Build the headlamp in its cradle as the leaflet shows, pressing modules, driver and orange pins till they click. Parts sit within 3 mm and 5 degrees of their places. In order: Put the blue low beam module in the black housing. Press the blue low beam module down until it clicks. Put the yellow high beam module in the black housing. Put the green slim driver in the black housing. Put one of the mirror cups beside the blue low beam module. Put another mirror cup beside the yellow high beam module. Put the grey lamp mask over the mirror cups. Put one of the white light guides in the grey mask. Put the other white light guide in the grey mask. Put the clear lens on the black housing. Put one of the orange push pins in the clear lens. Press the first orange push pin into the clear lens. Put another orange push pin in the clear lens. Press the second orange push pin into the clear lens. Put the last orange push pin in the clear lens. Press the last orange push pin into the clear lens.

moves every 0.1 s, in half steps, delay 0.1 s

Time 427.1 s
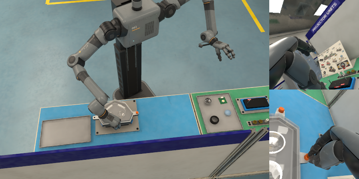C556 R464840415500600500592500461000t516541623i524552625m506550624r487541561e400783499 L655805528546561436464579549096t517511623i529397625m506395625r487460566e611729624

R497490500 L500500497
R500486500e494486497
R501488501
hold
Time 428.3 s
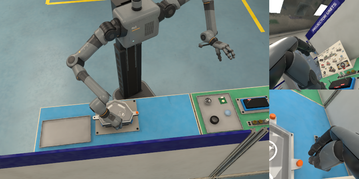C556 R471834409500600501588500453009t516535623i525561626m506558625r487540564e403782494 L654805528546561436464579550096t517511623i529397625m506395625r487460566e611729624

R569528437499524499500i501507499m500509500
R571528438499524499500
R571528438497526497500t500499500i500500499
R571528438496526498500
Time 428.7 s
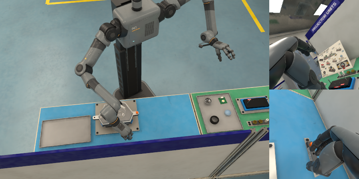C556 R486840395501600500578499438026t516525623i525568625m506567625r487540567e418788484 L655805527546561436464579550096t517511623i529397625m506395625r487460566e611728624

R571530441496526498500i500499500
R565536446496522498500t500501500
R554542453496520498500t501501500
R532542470497512500500
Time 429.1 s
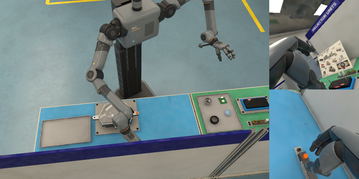C556 R499848383502600499567497426025t516526623i525567625m506567625r487540567e436792478 L655805527546561436464579550096t517511623i529397625m506395625r487460566e611728624

R513538491
R501522499
R499508501
hold
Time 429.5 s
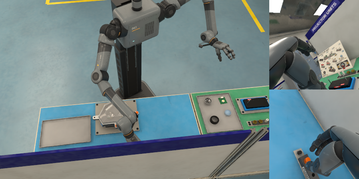C556 R501853382502600498566497425025t517526623i525567625m506567625r487540567e440793477 L655805527546561436464579550096t517511623i529397625m506395625r487460566e611729624

hold
R500514500500502500500
R500526500
R500530500
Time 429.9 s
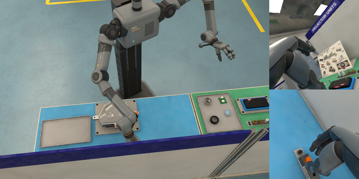C556 R501856382502600498565497424025t517526623i525567625m506567625r487540567e441794478 L655805527546561436464579550096t517511623i529397625m506395625r487460566e611729624

R500526500
R499516501
hold
hold
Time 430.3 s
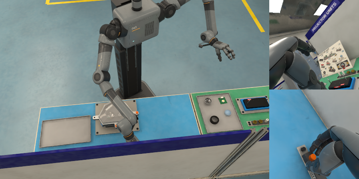C556 R501859382502600498565497424025t517526623i525567625m506567625r487540567e442795478 L655805527546561436464579550096t517511623i529397625m506395625r487460566e611729624

Rt500502500i500497500m500497500
Rt500504500i500495500m500494500
Ri500499500
Rt500504500m500494499
Rt500504500m500494499
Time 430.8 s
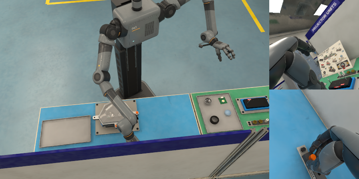C556 R501859382502600498565497424018t517530624i525567625m506562625r487540567e442795478 L655805527546561436464579550096t517511623i529397625m506395625r487460566e611729624

Rm500499499
Rt500503499i500497499m500497498
Rt501510497i499493498m500494497r500500498
Rt501516495i499490497m500490496r500500497
Rt501514496i499491498m500491497
Rt501516495i499490497m500491496r500500497
Rt501518494i499489497m500490496r500500497
Rt501519494r500500497
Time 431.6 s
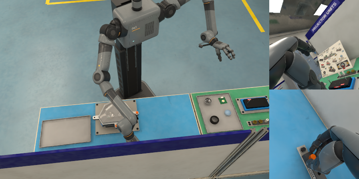C556 R501859382502600498565497424017t518531624i525566625m506562625r487540563e442795478 L655805527546561436464579550096t517511623i529397625m506395625r487460566e611729624

Rr500500497
Rr500500497
Rt501518494
Rt501513496i499492498m500493497r500500501
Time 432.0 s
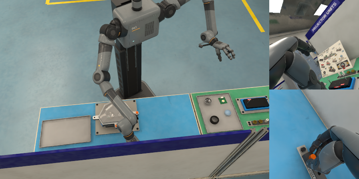C556 R501859382502600498565497424017t518531624i525567625m506562625r487540559e442795478 L655805527546561436464579550096t517511623i529397625m506395625r487460566e611729624

Rt500503498i500497499m500500498r500500505
Rt499496500i500500499m500504500r500499506
Rt499495500i500501500m500505500r500500506
Rt499495501m500505500
R500498500t499496501m500502500
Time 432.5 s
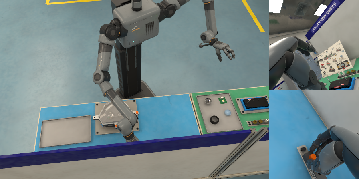C556 R501859382502600498565497424022t517528623i525568625m506566625r487540566e442795478 L655805527546561436464579550096t517511623i529397625m506395625r487460566e611729624

R500486500t500499500i500499500
R499474499
R499470499
R500472500
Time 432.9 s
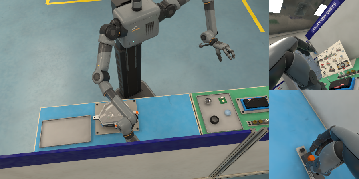C556 R501856382502600498565497424025t517526624i525567625m506567625r487540567e440794478 L655805527546561436464579550096t517511623i529397625m506395625r487460566e611729624

hold
R500496500
hold
hold
R500480500500506500500
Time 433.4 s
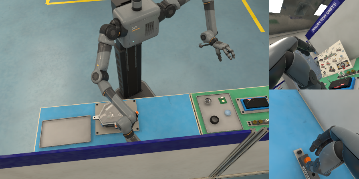C556 R501853382502600498565497424024t517526623i525567625m506567625r487540567e440794478 L655805527546561436464579550096t517511623i529397625m506395625r487460566e611729624

R500462500500516500500
R500468500500534500500
R500484500500550500500
R503498500500554500500
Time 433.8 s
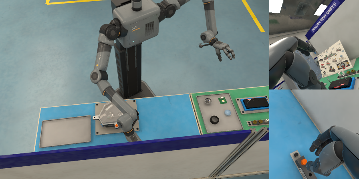C556 R501847382502600497550497413024t517526623i525567625m506567625r487540567e439796480 L655805527546561436464579550096t517511623i529397625m506395625r487460566e611729624

R503512500500552500500
R500528500500536500500
R501536501499518501500
R500526500499508501500
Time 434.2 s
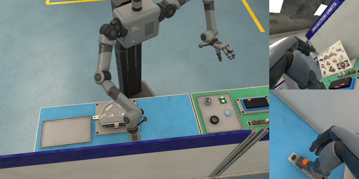C556 R501851382501600497520497402024t517526623i525567625m506567625r487540567e445800482 L655805527546561436464579550096t517511623i529397625m506395625r487460566e611729624

hold
hold
hold
R501512501
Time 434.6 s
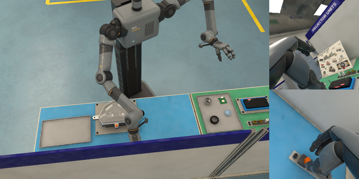C556 R501853382501600496518496402024t517526623i525567625m506567625r487540567e445800482 L655805527546561436464579550096t517511623i529397625m506395625r487460566e611729624

R500524503
R500530503501498499500
R500526500
R500514500500500500500
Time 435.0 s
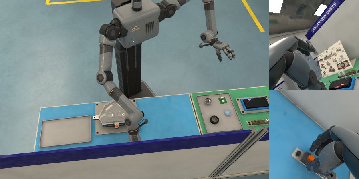C556 R501858382501600497519497402024t517526623i525567625m506567625r487540567e447801483 L655805527546561436464579550096t517511623i529397625m506395625r487460566e611729624

hold
hold
Rt500503500i500497500m500497500
R500500500t500505500i500495500m500495500
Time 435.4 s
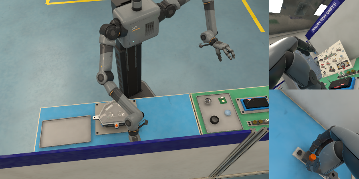C556 R501859382501600497519497402023t517526623i525566625m506567625r487540567e447801483 L655805527546561436464579550096t517511623i529397625m506395625r487460566e611729624

Ri500495500m500495500
Rt500504500i499495500m500495500
Rt500504500i499495500m500500499
Rt500504500i499494500m500500499
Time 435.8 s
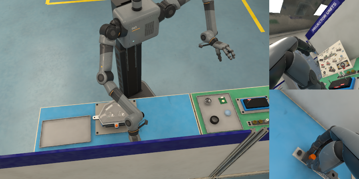C556 R501859382501600497519497402014t517532623i525561625m506563625r487540567e447801483 L655805527546561436464579550096t517511623i529397625m506395625r487460566e611729624

Rt500504500i500499499
Rt500501500i500498499
Rt501506498i499493498m500497499r500500499
Rt501513496i499489497m500493498r500500497
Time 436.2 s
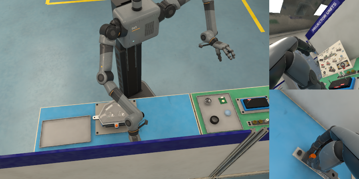C556 R501859382501600497519497402011t517534623i525561625m506563624r487540567e447801483 L655805527546561436464579550096t517511623i529397625m506395625r487460566e611729624

Rt502518493i499486495m500491496
Rm500493497r500500497
Ri499485495m500493497r500500497
Rr500500497
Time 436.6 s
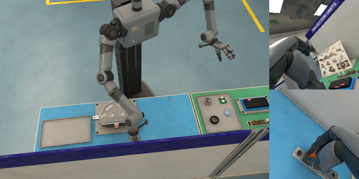C556 R501859382501600497518497402007t517537622i525561626m506561623r487540563e447801483 L655805527546561436464579550096t517511623i529397625m506395625r487460566e611729624

Rr500500497
R499498501r500500497
R499480501
R497456503t501515495r500501498
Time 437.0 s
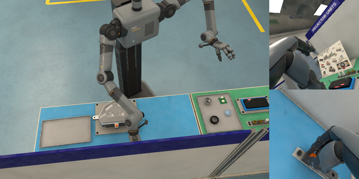C556 R501858382501600497518497402006t517537622i525559625m506561624r487540559e446801483 L655805527546561436464579550096t517511623i529397625m506395625r487460566e611729624

R485432511
R469422520t502510497i499491497m500495498r500501498
R448434534t503512496r500501498e427494518
R429452546t503514495i499491497m500494498
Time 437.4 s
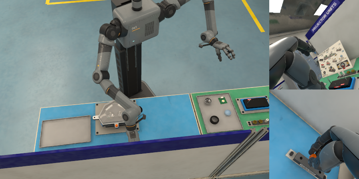C556 R495843387501600496518496402007t516536623i524558625m506560624r487541557e435800485 L655805527546561436464579550096t517511623i529397625m506395625r487460566e611729624

R418468553t503516494i499490496m500493497r500502499
R417476557t503517494i499489496r500501500
R415480559
R415480559t504517494
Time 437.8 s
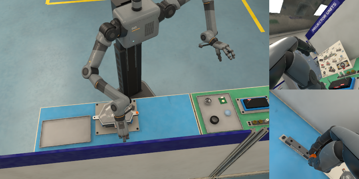C556 R477837399501600496519496402006t516536623i524558625m506560624r486543556e417799496 L655805527546561436464579550096t517511623i529397625m506395625r487460566e611729624

R414482557
R414482557
R414480557
R415480559
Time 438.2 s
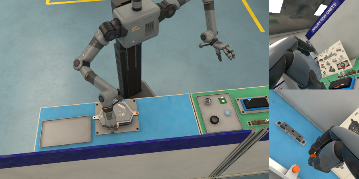C556 R459833412501600497519496402006t516536623i524558625m506560623r486543556e402795511 L655805527546561436464579550096t517511623i529397625m506395625r487460566e611729624

R415482559
R414482557e453466579
R414480557
R418486556
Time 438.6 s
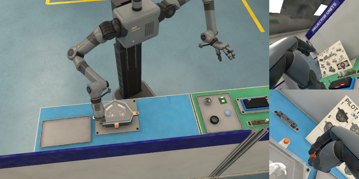C556 R441828424501600497519496402006t516536623i524558625m506560623r486543556e392789529 L655805527546561436464579550096t517511623i529397625m506395625r487460566e611729624

R428510549
R443536539
R466546523t504514495i499491497m500495498
R487542506t503511496i499492497m500496498
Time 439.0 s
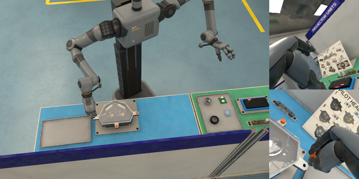C556 R428834433502600497519497402006t517536623i524558625m506560623r486543556e390787542 L655805527546561436464579550096t517511623i529397625m506395625r487460566e611729624

R499524499
R501508499
Rm500496499
hold
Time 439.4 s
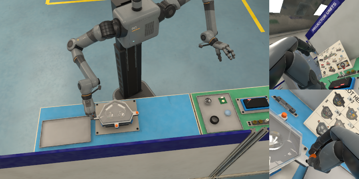C556 R428837432501600497519497402007t517536623i524558625m506560623r486543556e391788542 L655805527546561436464579550096t517511623i529397625m506395625r487460566e611729624

hold
hold
R500504500494498500500
R499508501489498499500
